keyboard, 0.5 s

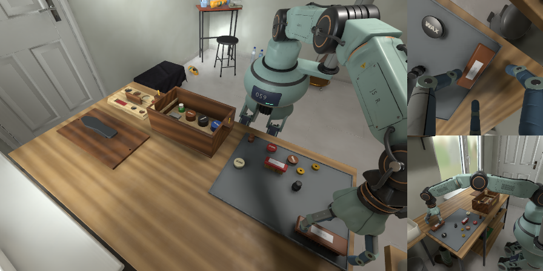R 307 476 140, -9 100 -4, -53 -8 -85, 91, tips 0 -36 147, 54 39 146, -50 29 147. Base. Camera 561, 1 72 69, 100 -1 0

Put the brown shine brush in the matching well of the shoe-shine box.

> d7 f2 s7 x1
